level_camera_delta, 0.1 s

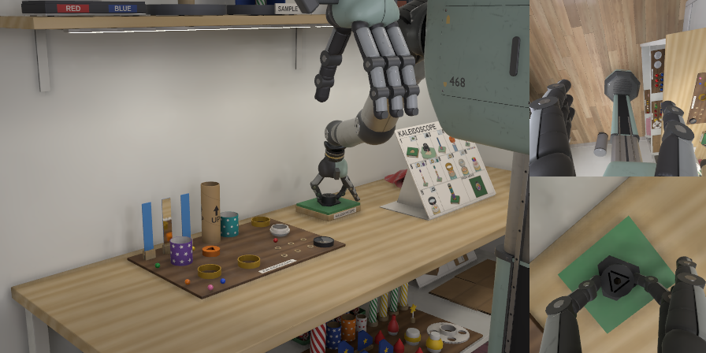R 208 578 1985, -5 94 34, 99 -1 16, 42, tips 0 -31 145, 23 87 141, 0 28 146, -23 87 141. L 116 105 805, 0 100 0, -50 0 87, 126, tips 0 76 145, 23 -74 147, 0 -74 147, -23 -74 147. Base. Camera 634, 0 25 97, 100 0 0

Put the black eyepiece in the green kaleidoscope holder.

R499500499500500500501t500499500i500500500m500501500r500500500 L500500500500500500500 B500500500
